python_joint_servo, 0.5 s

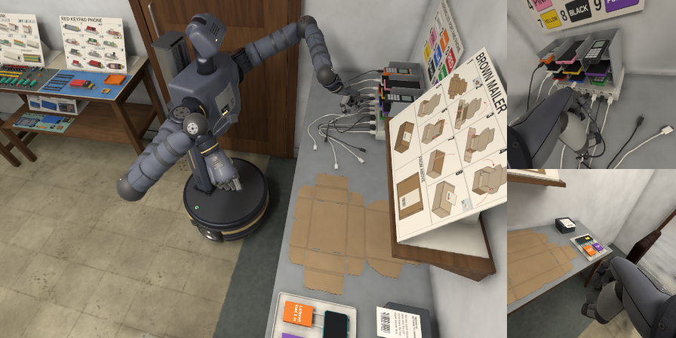R joints 81 86 -37 125 -101 103 -98, 419 -399 1040, 24 24 -94, 71 -70 0, 13, tips 17 28 106, 17 67 108, 6 43 74, -10 40 66, -22 39 60. L joints 117 40 -114 103 -113 83 -54, 613 219 909, 27 -18 -95, -56 -83 0, 8, tips 18 -30 107, 18 -64 108, 6 -43 74, -10 -40 66, -21 -39 59. Torso joints 522. Base. Camera 768 -862 1804, -34 54 -77, 88 46 -6
right.servo_j([1.418, 1.498, -0.652, 2.174, -1.759, 1.805, -1.710])
right.gripper.move(0.013)
right.move_thumb(0.017, 0.028, 0.106)
right.move_index(0.017, 0.067, 0.108)
right.move_middle(0.006, 0.043, 0.074)
right.move_ring(-0.010, 0.040, 0.066)
right.move_little(-0.022, 0.039, 0.060)
left.servo_j([2.041, 0.700, -1.982, 1.802, -1.966, 1.447, -0.951])
left.gripper.move(0.008)
left.move_thumb(0.018, -0.030, 0.107)
left.move_index(0.018, -0.064, 0.108)
left.move_middle(0.006, -0.043, 0.074)
left.move_ring(-0.010, -0.040, 0.066)
left.move_little(-0.021, -0.039, 0.059)
torso.move(0.522)
base.move(0.000, 0.000, 0.000)

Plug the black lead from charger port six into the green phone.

right.servo_j([1.419, 1.497, -0.652, 2.174, -1.760, 1.806, -1.709])
right.move_thumb(0.017, 0.027, 0.106)
right.move_index(0.017, 0.068, 0.107)
right.move_little(-0.021, 0.039, 0.060)
left.servo_j([2.028, 0.685, -1.977, 1.964, -2.005, 1.304, -1.081])
left.gripper.move(0.009)
left.move_index(0.017, -0.065, 0.108)
left.move_middle(0.006, -0.044, 0.074)
left.move_little(-0.021, -0.039, 0.060)
